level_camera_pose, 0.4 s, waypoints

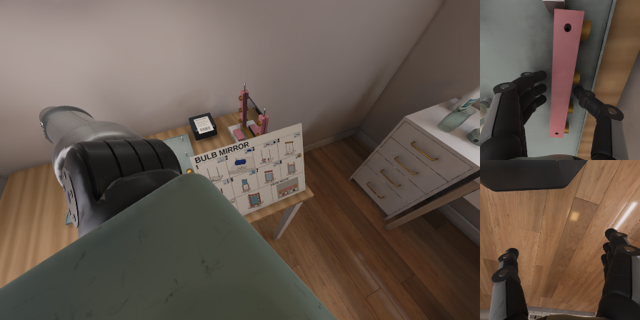R 264 1115 -312, 8 99 -9, 73 1 69, 126, tips 0 -79 143, 23 77 145, 0 78 144, -23 78 145. L -614 690 531, 2 100 -4, -31 4 95, 43, tips 0 31 145, 23 -30 147, 0 -30 147, -23 -30 147. Base. Head 49 53. Camera 1486, 0 80 60, 100 0 0
R566779172508599491573501569126t500500500i500500500m500500500r500500500 L346672383502600496469504595043t500500500i500500500m500500500r500500500 B500500500 E500500

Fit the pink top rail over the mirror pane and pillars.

Rt500499499 L347673383502600496469504595043
